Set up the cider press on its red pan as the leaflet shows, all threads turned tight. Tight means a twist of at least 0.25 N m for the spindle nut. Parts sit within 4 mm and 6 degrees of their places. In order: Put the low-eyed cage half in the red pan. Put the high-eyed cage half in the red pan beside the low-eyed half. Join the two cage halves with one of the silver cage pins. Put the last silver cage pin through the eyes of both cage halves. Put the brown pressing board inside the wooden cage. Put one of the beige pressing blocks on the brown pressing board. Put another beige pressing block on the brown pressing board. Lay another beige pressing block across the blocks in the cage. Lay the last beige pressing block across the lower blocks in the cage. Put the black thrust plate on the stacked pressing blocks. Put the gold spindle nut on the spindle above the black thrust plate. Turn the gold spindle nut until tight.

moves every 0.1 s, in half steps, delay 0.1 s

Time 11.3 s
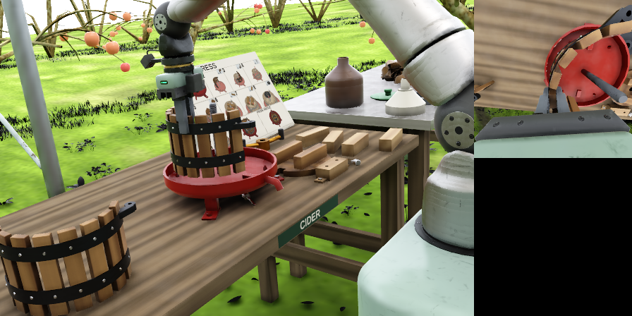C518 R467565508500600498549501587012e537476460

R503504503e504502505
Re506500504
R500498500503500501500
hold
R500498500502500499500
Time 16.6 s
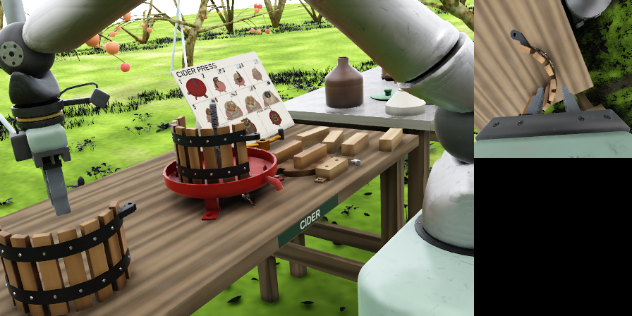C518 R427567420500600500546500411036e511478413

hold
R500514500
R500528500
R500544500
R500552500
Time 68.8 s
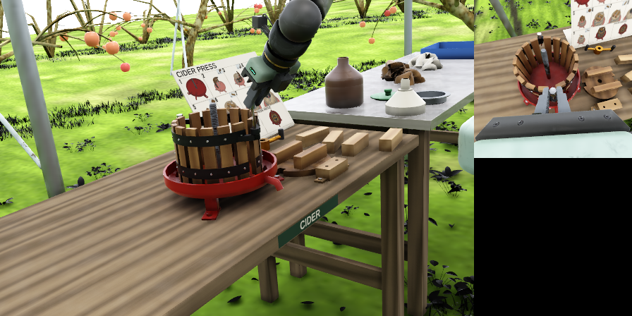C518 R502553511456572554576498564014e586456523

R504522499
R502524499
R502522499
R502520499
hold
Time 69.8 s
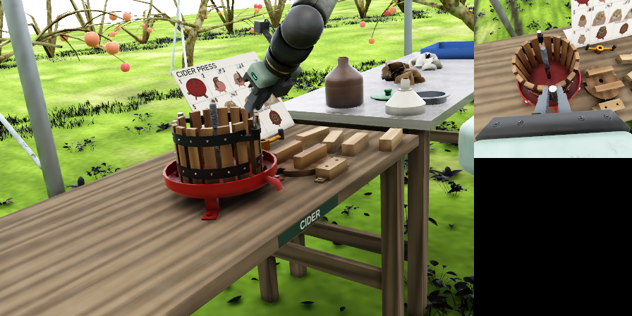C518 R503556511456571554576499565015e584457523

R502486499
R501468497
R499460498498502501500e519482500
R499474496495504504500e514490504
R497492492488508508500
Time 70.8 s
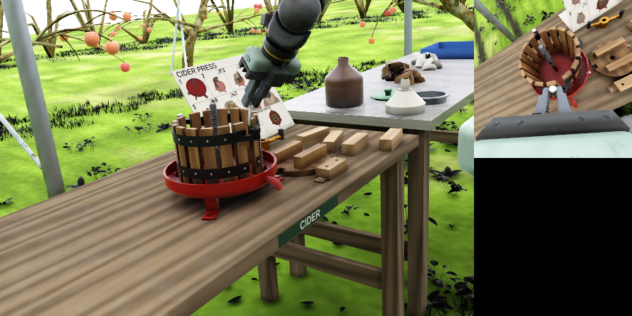C518 R501554506454579540586529542015e588456526

R489542460439544525500e492532539
R489546461437546521500e488540540
R489554461436546517500e486552545
R489564461437546513500e479568551
R489572460435544509500e477584556
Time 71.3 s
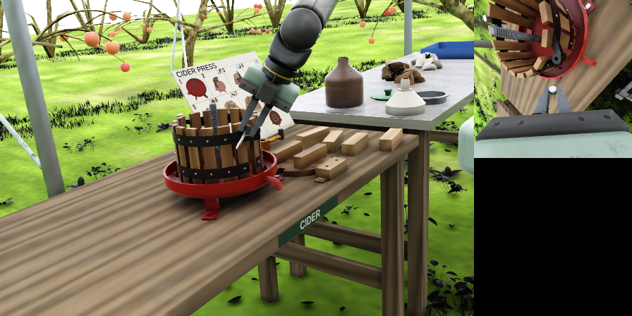C518 R498568494447584509580553471015e584471540

R489578461434544505500e478602560
R492580463435546503500e484620565
R490580465439544499500e489634561
R491574467442538498500e499636553
R494566475454530496500e504620539
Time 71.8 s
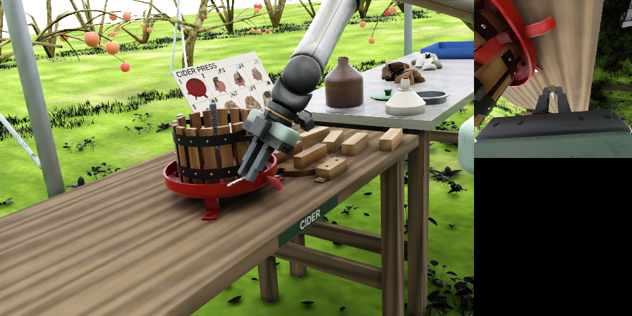C518 R495588484444581484557524421015e580497553

R496560480467520496500
R497556491482510497500
R501550496494504500500
R502538499
R500528500
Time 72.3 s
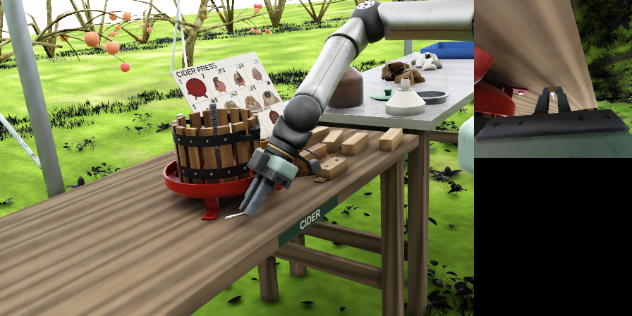C518 R494604479442577473542500409015e580521559

R500514500
R500504500500500500510
hold
hold
hold
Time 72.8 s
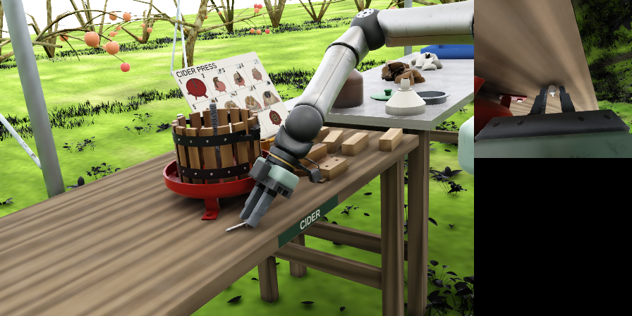C518 R494608479442576473542500409025e580525559

hold
hold
hold
R510486505
R523470511
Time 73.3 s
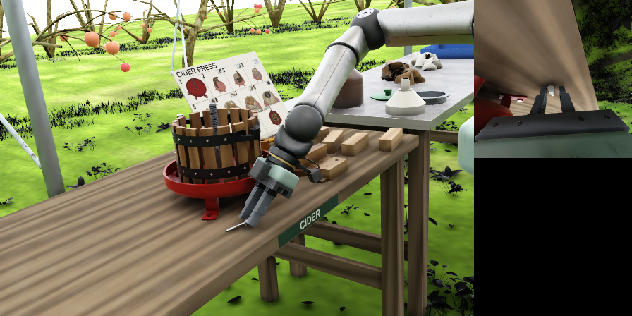C518 R495607480442576473542500409025e581524560

R535456516
R539452516500500500511e537460528
R532460515e530468520
R521474512e522476514
R512486504e511486507
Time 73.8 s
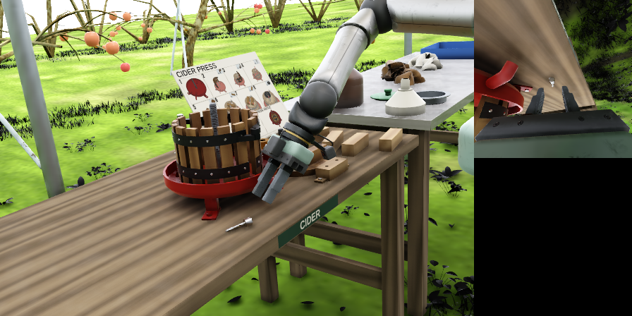C518 R503597484441576473542500409036e588516565

R505494503e506494504
R503498501e503498501
Re499498498
hold
hold
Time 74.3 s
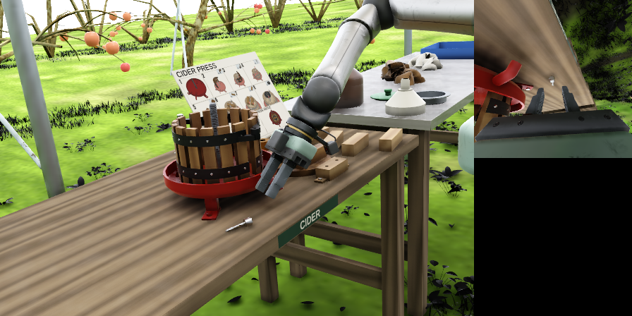C518 R504595484442576473542500409036e589514566

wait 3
R493512498500502500500
R484524497500504500500
R476534491500504500500
R471538489500504500500
R471540489
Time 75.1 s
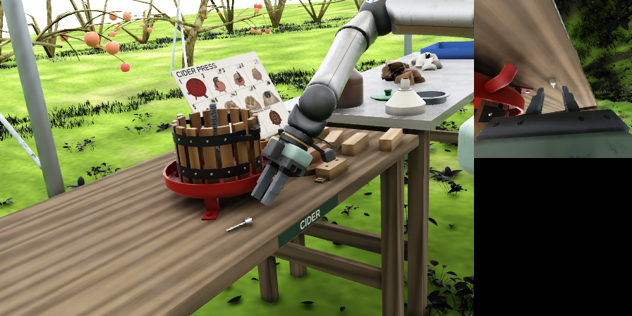C518 R501600483441576474540500408036e586518564

R476534491e480534485
R480524492
R485518494
R492510496
hold
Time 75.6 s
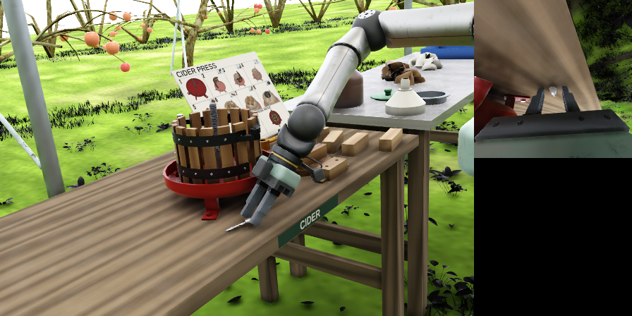C518 R495608481441577475539500408036e581526560

hold
R500500500500500500464
hold
hold
hold
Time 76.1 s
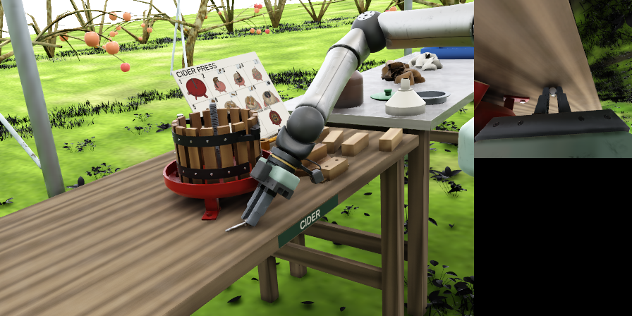C518 R494609481441576475539500408014e581526560

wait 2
R500480500
R500460500
R500456500
R500464500
R500478500
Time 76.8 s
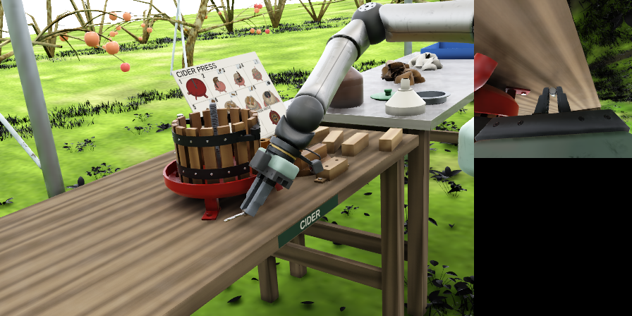C518 R494602481441576475539500408014e581520560

R500488500
hold
R500498500
hold
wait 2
R502484506511494501500e499478498
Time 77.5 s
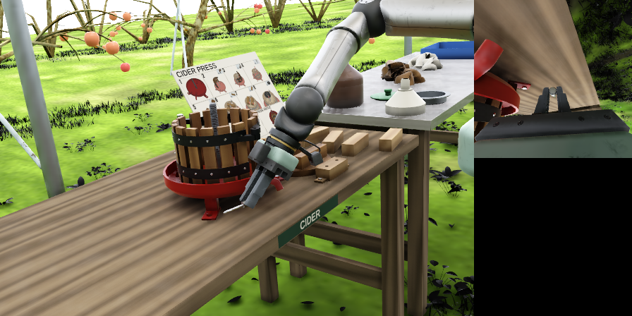C518 R494599481441577475539500408014e581517560

R503462514522486503500e496440489
R505434521537476504500e494390470
R508414529554466503500e501352453
R510396535561458501500e513336437
R511390539565456497500e527344430
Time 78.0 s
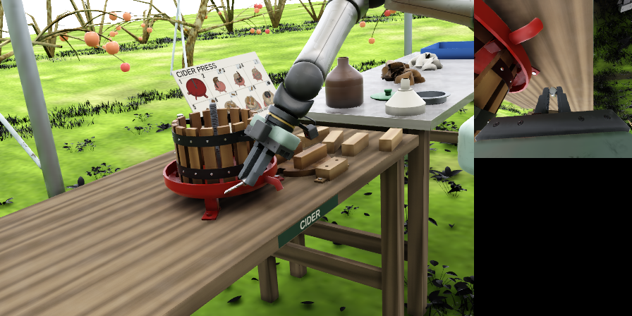C518 R495585485442580486555526420014e581495554

R511390539566454495500e535366429
R510398537567452492500e538394437
R510416537566452489500e531424447
R510438537564452485500
R509462539563454481500
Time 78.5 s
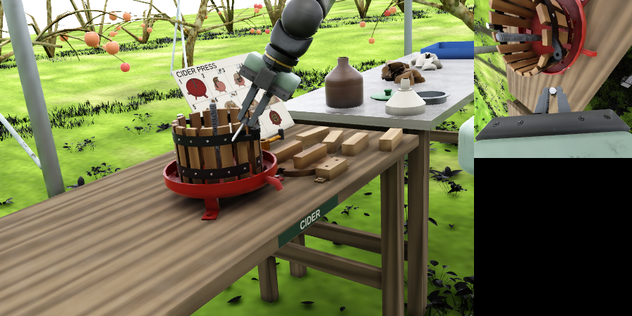C518 R499557496446583514581555480014e590462537

R509480539562454477500
R509490539563454473500
R511492539560456471500e489492474
R508492531552462474500e489496480
R507494527543470477500
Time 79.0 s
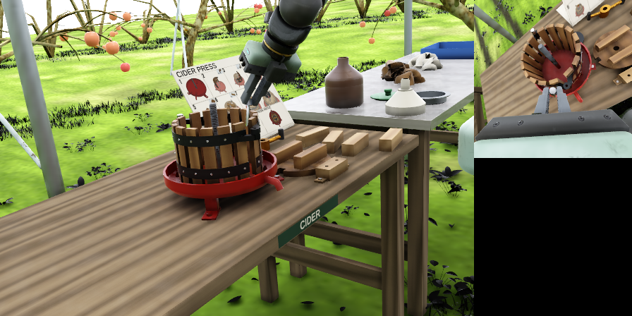C518 R502551507454578542584523549014e590455526

R506496519530480482500
R504496511517488488500
R502498506511494494500
R501500502506496498500
hold
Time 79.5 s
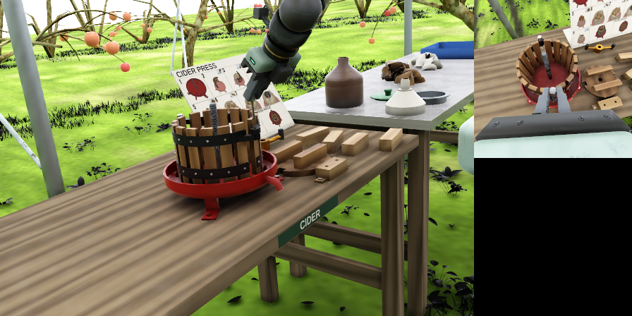C518 R503549511456573552577501563014e589454524

hold
hold
hold
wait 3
R503510497
R506520494498500501500
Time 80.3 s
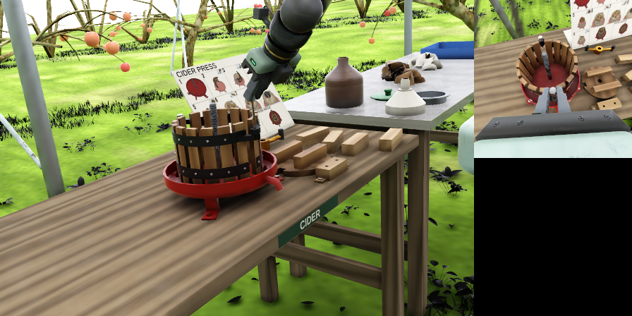C518 R503550511456573552577501564014e589454524

R503518497
R500512500
R497510505
R494510508
R496510506
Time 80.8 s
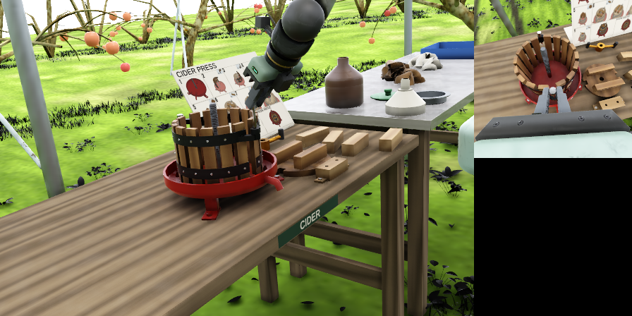C518 R503554511455573551577501564014e587456524

R498510501
R501510497
R501510497
R502508499
R501510502
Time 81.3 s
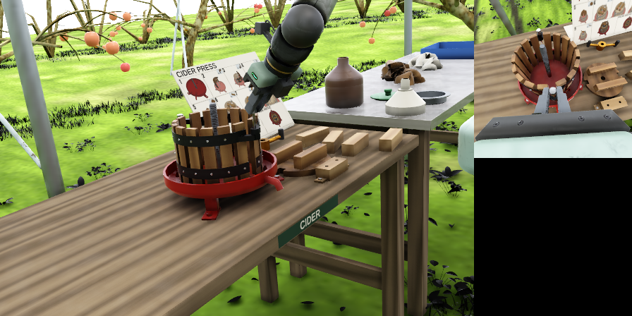C518 R503557511455573551577502564014e585458525

R500510500
R500508500
hold
hold
hold
R500510500
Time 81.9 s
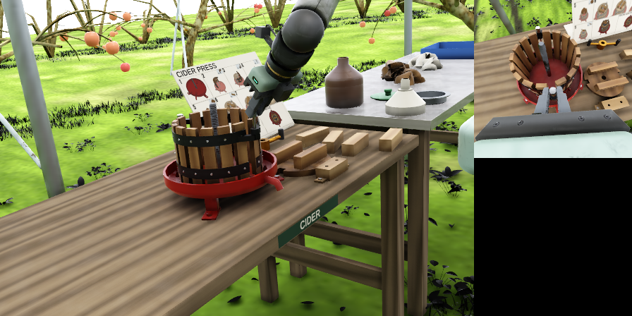C518 R503559511455573551577502564014e584459525

R500520500e487516506
R499526498e485520507
R500522500
R500512500
R502504499500500500510
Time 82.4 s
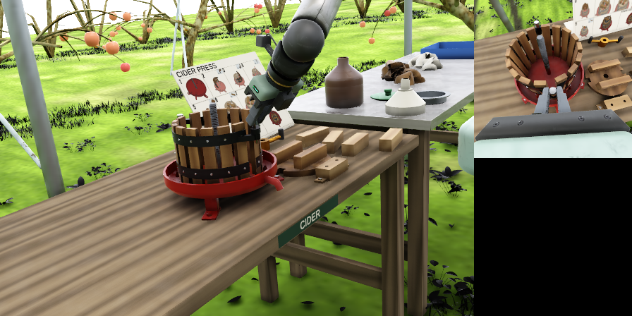C518 R503564511455573551577501564014e582462526

hold
R500500500
hold
hold
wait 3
R508486491
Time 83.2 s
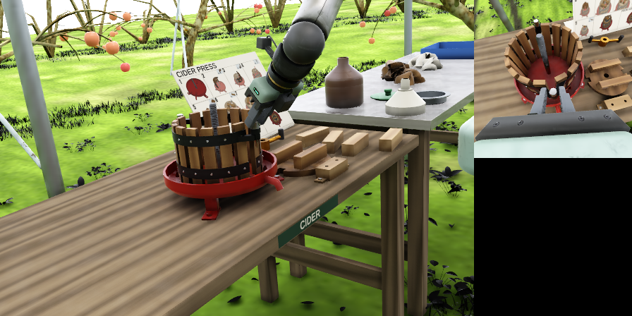C518 R503564511455573551577501564024e581462526

R518474484498502501500
R525470492492506503500
R527474512484512503540
R534484546470524506540e558474542
R538492576456536508540e575480561
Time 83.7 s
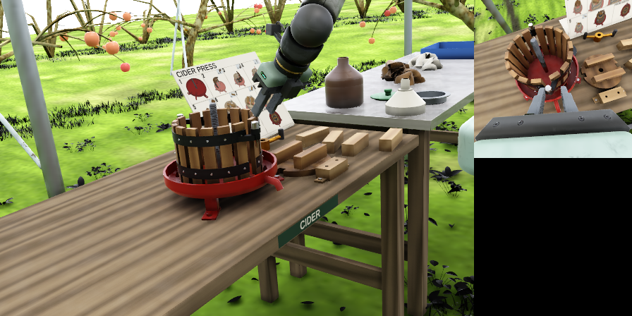C518 R509558512457577548581509558047e588457526

R542498595450544508540e586486568
R546500601447550505539e587498572
R547510602448554501500e580514575
R545526603449554498500e566534579
R543546597453554497500e553552582
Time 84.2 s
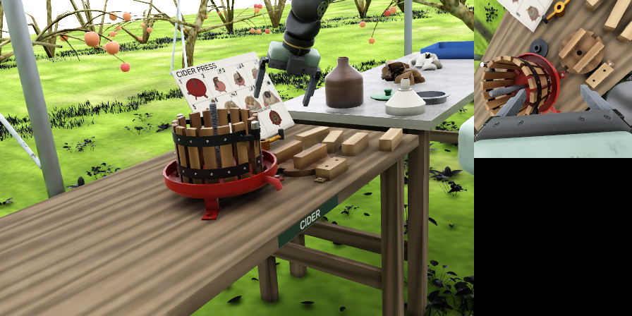C518 R521559539470593523595529505110e610455545

R544562593458552493500
R542572589461550490500
R539572586462550487500
R535564575468544487500
R528552558477534489500
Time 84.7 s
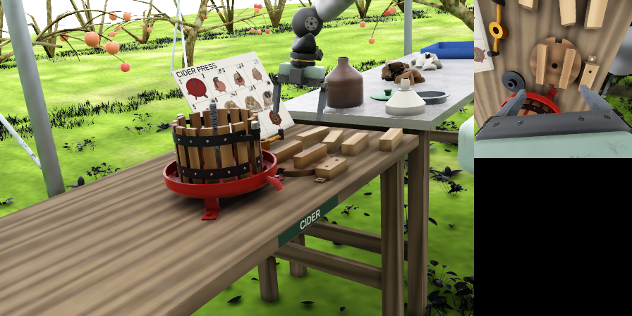C518 R533577564483598496585512449110e621473566

R520536540484524491500
R511522528491514492500
R507510515497508497500
R502506506497504499500
hold
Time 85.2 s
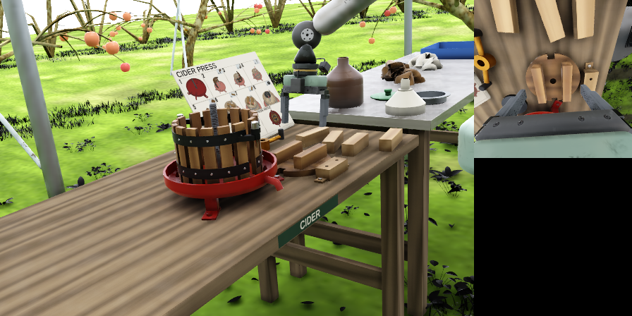C518 R537584572488598487576500435110e623483572

hold
hold
hold
R501500502
hold
hold
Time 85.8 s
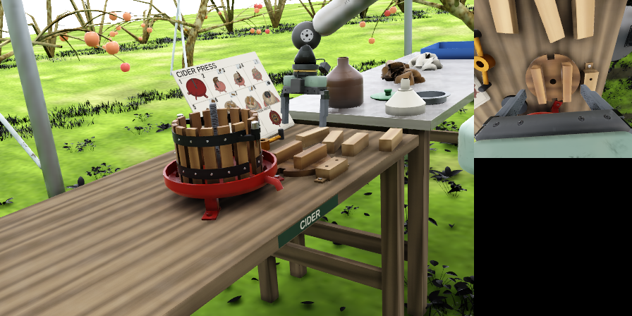C518 R537584572488598486576500435110e623484572

hold
R499512498
R497528497
R494544496500502500500
R492552494
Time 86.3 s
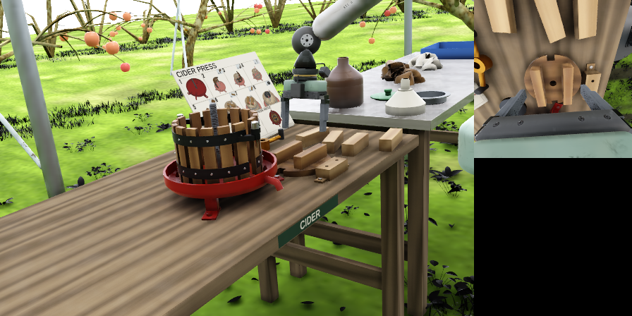C518 R536588572488598486576500434110e622486573

R494550494
R494542494
R497534497
R497526497
R499514498
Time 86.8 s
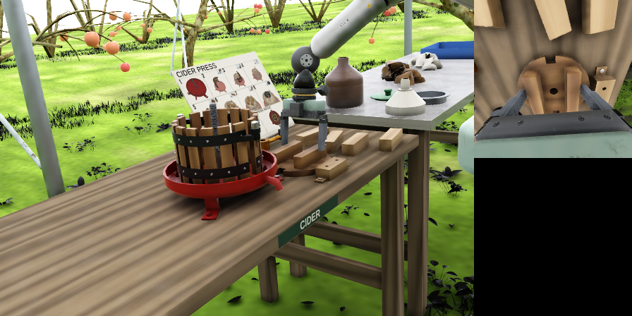C518 R535600571488598486575500434110e618493574

hold
R500500500
R500500500500500500460
R500500500500500500460
R500500500500500500460
R500500500500500500490
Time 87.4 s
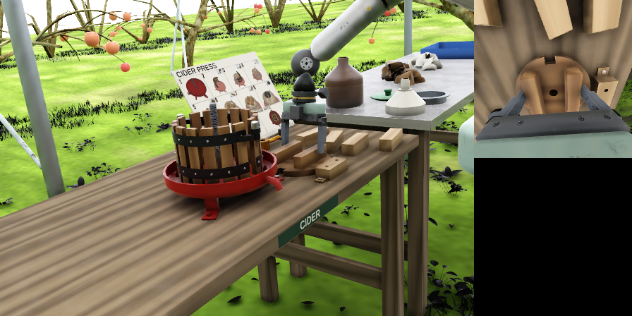C518 R535601571488598486575500434106e617494575

R500500500500500500490
R500500500500500500490
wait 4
R500480500
R496460501500502500500
R481438506502512499500
R465420514502522499500
R449412519501532497500
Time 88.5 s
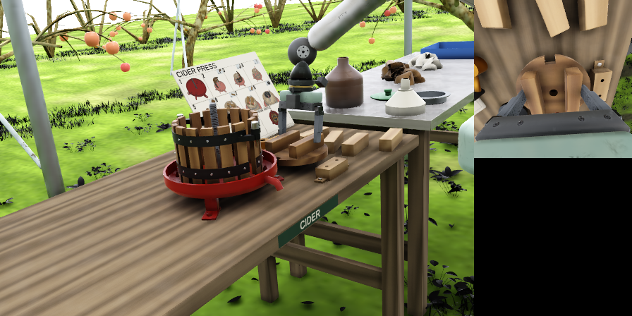C518 R532592572488599488571500429106e617489573

R441412524501538497500
R434412524501540497500
R437412525501542497500
R437414525502542499500
R438414523502542499500
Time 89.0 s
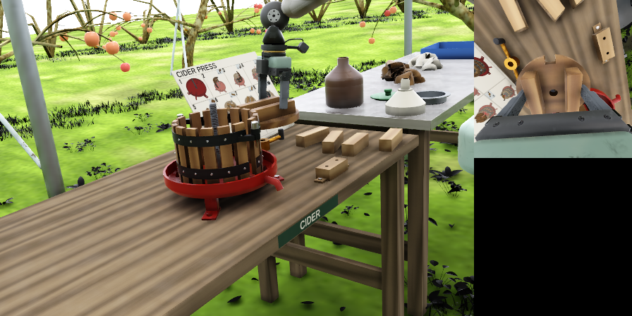C518 R515567578488599494539499408106e608481565

R442414511502546499500
R447420492503552501500
R463436464503558503500
R480452439503560503500
R494466418503560503500
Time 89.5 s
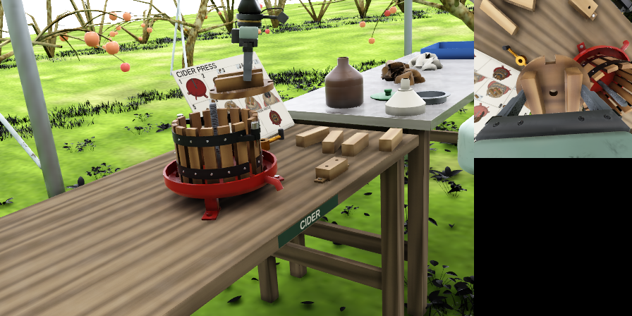C518 R502547575487599502489501401106e596474554

R501478409501560504500
R505482414501554504500
R504484425501546504500
R503488446499534504500
R502492468499522504500
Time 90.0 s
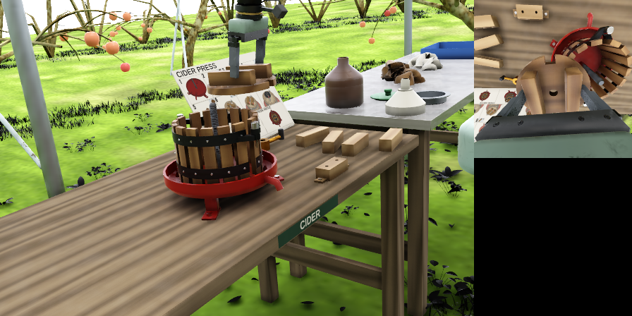C518 R502542553487599510442501418106e596459540

R503494484501512502500
R499496490
R498496494501502502500
hold
hold
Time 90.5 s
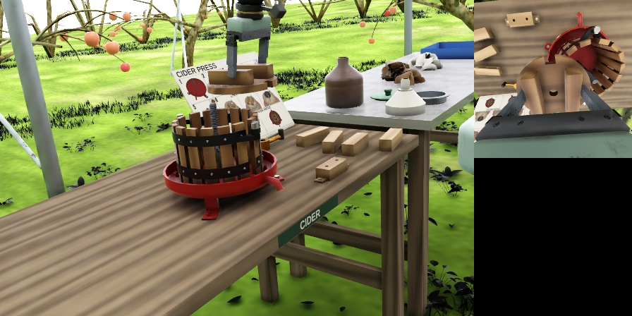C518 R502541549486598511436500424106e596456536

hold
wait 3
R489498485
R474498467502500499500
R454498446
R444498432
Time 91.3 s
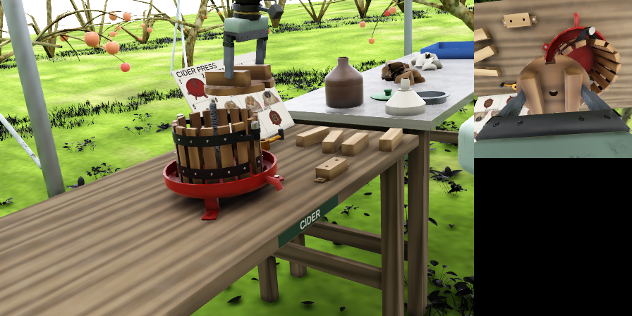C518 R500542546487598512436500424106e594457535

R442500429
R447500436
R462506456
R479514475
R493520492
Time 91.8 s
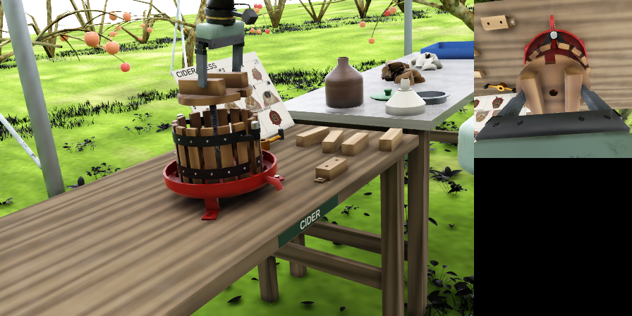C518 R485543529487598512436501424106e581463527

R499522496
R502524499
R500520500
R501510502
hold
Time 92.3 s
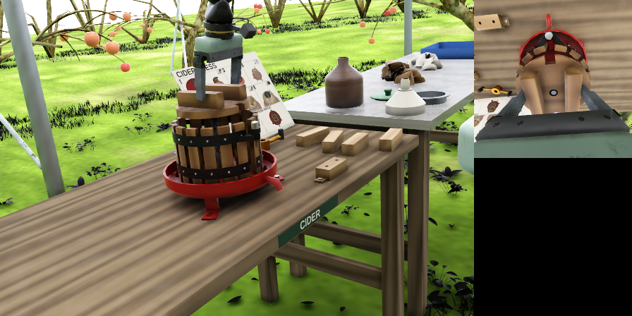C518 R484549527487598512436500424106e579466528

hold
hold
R500510500
R500524500
R500532500
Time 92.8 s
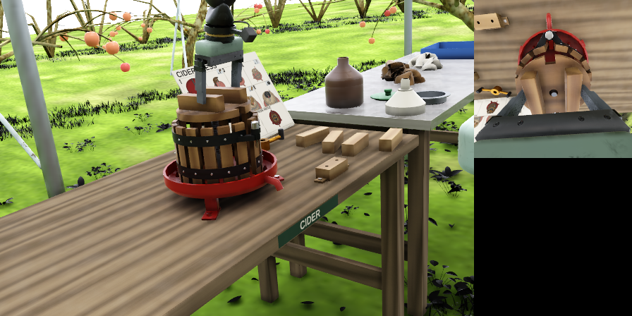C518 R484553528486598512436500424106e578467528

R502534499
R501548497
R500562500
R500572500
R500574500
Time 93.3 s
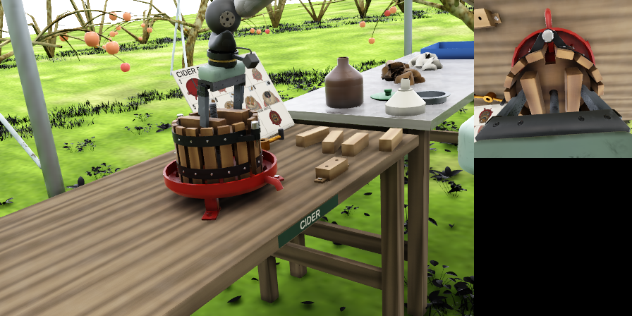C518 R484566528487598512436500423106e575471529

R500574500
R500570500
R502554499
R502538499
R500526500
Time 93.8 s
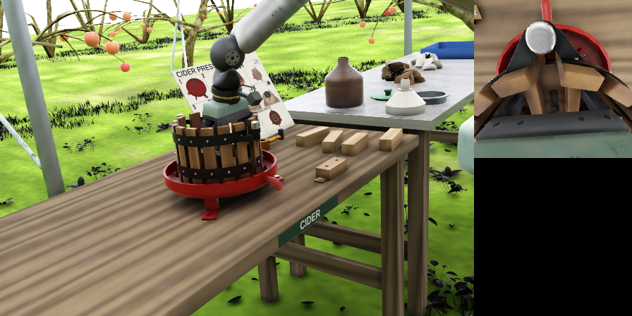C518 R484585527487598512436500424106e570481530

R500520500
R500510500
hold
hold
R502502499501500497510
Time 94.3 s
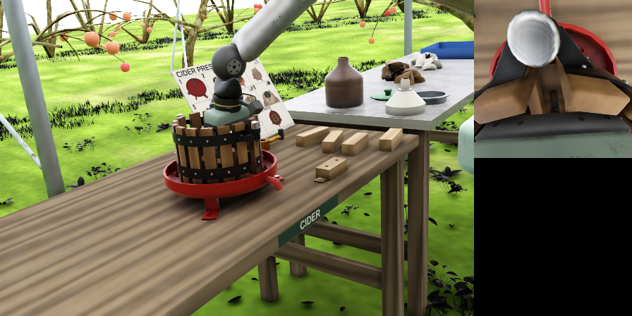C518 R484589527486598511436500423106e569483531

hold
R500502500
hold
hold
hold
R500482500e504486492
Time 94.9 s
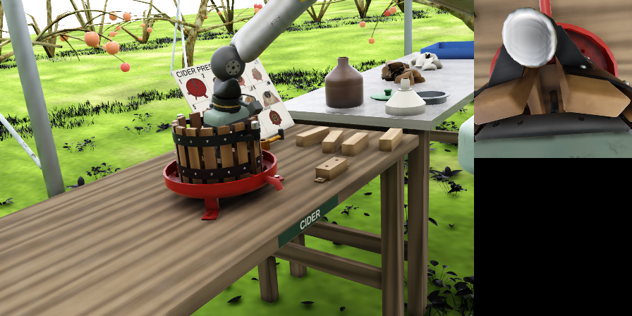C518 R484589527487598512436501423110e568484531

R502460499
R502430499
R500406500
R500394500
R500394500
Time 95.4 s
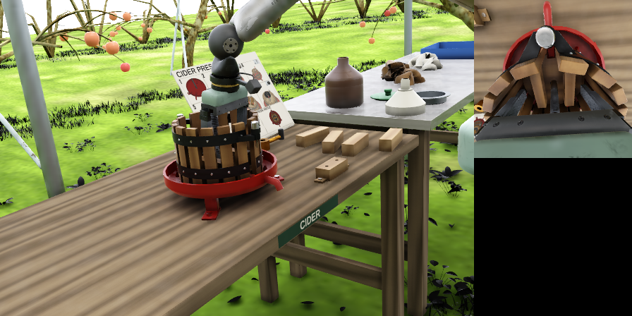C518 R485575527487598512436501423110e572476529

R508416506500496500500
R521444512501488497460
R547476527501476496460
R571500542502464493465
R592510554501454491500
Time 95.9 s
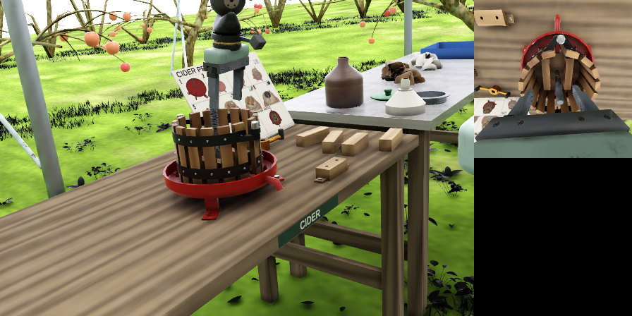C518 R492556532487599511447503415068e585463533

R602514559501446489500
R606514564501444491500
R606514564501446491500
R606518564501446491500
R600522566501444491500
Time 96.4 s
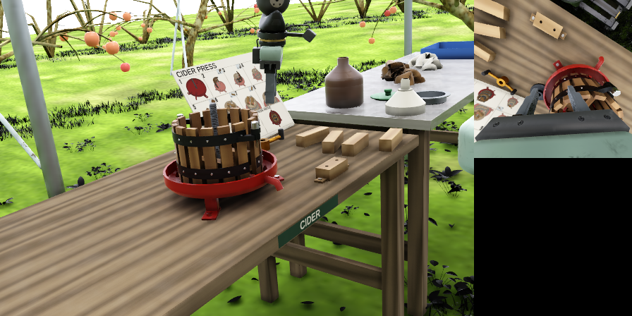C518 R518559547491599508490507401058e603458544

R591530575501444491500
R580538583499446492500
R570544590499446492500
R561550595499448492500
R556552597498448494500
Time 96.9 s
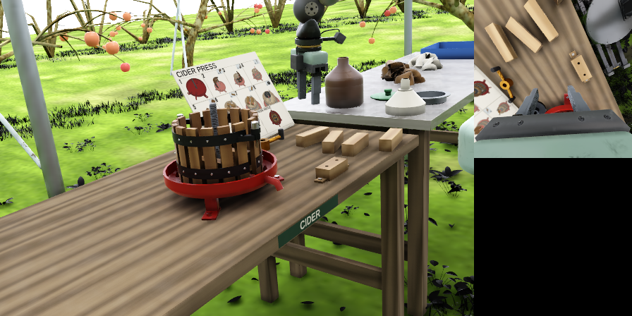C518 R544569571495600504547506412058e625466561

R555552595499448496500
R557552595498450494500
R554550592498452494500
R546544582499458496500
R539536565499464498500
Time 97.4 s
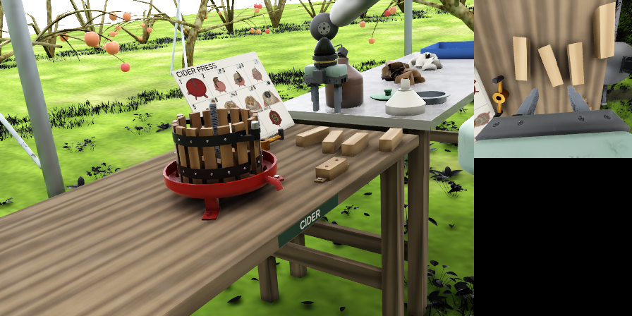C518 R558583595499600501580502440058e634479572

R525524544499474498500
R515514527499486498500
R507508515500492500500
R504504507
R501500504
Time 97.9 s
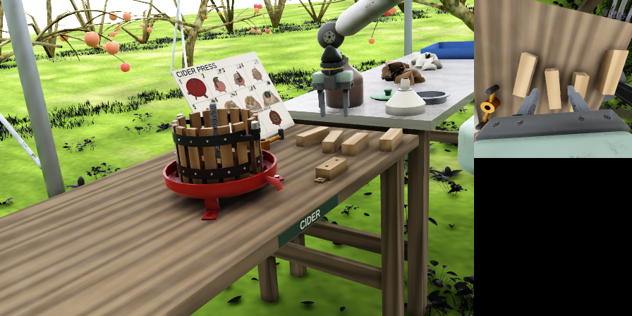C518 R565589607500600500591500459058e639488576

hold
hold
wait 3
R500514500
R500528500
R500544500
